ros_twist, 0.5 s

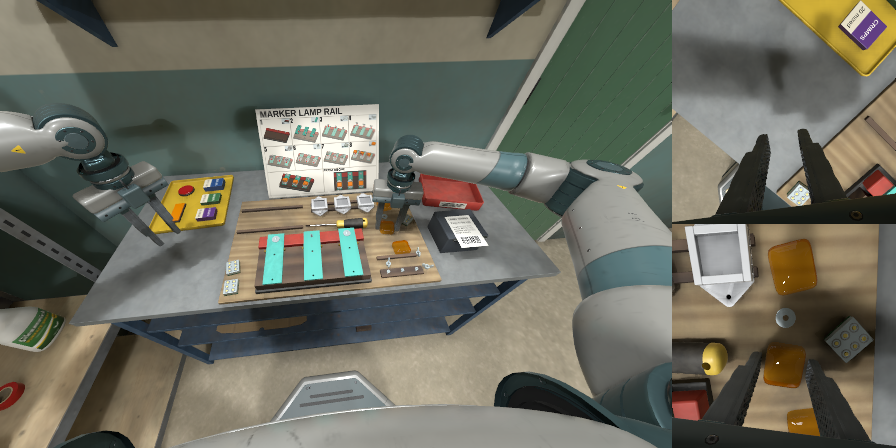R 583 -226 28, 0 1 -100, -22 -98 -1, 52. L 517 368 148, 0 0 -100, 78 -62 0, 33. Base. Camera 133 -8 579, 65 -7 -76, -11 -99 0

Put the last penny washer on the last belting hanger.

right_twist: {linear: {x: 0.046, y: -0.006, z: 0.075}, angular: {x: -0.01, y: 0.00, z: -0.01}}
right_gripper: {position: 0.052}
left_twist: {linear: {x: 0.000, y: 0.000, z: 0.000}, angular: {x: 0.00, y: 0.00, z: 0.00}}
left_gripper: {position: 0.033}
cmd_vel: {linear: {x: 0.000, y: 0.000}, angular: {z: 0.000}}
